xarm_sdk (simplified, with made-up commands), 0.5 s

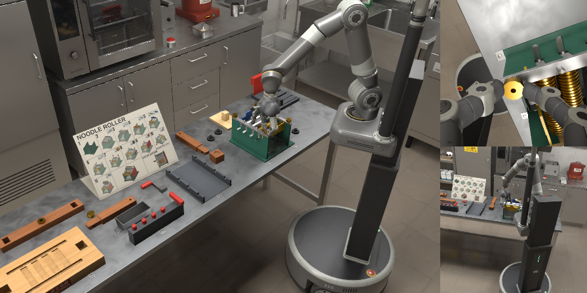R 437 196 1025, 0 0 -100, 70 -71 0, 19, tips 0 -23 175, 30 95 176, 0 20 176, -30 96 176. Base. Camera 1 1775 2115, 32 -74 -59, -92 -40 1
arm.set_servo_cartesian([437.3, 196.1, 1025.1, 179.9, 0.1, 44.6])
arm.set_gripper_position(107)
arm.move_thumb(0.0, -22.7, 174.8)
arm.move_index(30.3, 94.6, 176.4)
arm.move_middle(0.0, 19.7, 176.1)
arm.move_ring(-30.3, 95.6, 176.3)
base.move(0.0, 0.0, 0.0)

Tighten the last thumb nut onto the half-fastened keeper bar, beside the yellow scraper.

arm.set_servo_cartesian([436.7, 197.5, 1023.2, 180.1, 0.1, 72.6])
arm.set_gripper_position(137)
arm.move_thumb(0.0, -26.0, 174.8)
arm.move_index(30.3, 94.5, 176.5)
arm.move_middle(0.0, 21.9, 176.1)
arm.move_ring(-30.3, 95.5, 176.4)
